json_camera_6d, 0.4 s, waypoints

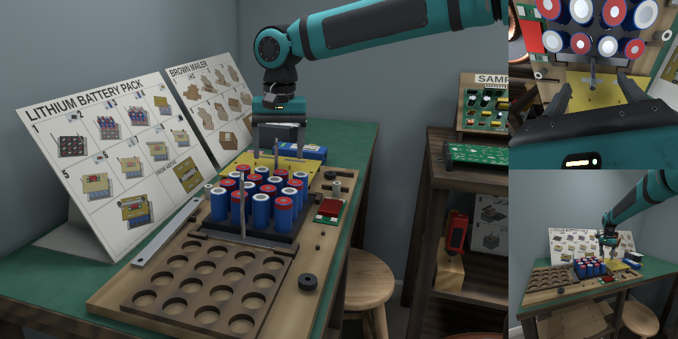R 53 -37 882, 1 93 38, -100 -1 3, 84. Camera 1217, -1 -92 -38
{"arm": {"position": [0.053, -0.037, 0.882], "rotation": [-0.032, 0.375, -0.926, -0.999, -0.006, 0.032], "gripper": 0.084}}

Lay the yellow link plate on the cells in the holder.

{"arm": {"position": [0.045, -0.057, 0.976], "rotation": [-0.316, 0.359, -0.878, -0.949, -0.112, 0.295], "gripper": 0.108}}
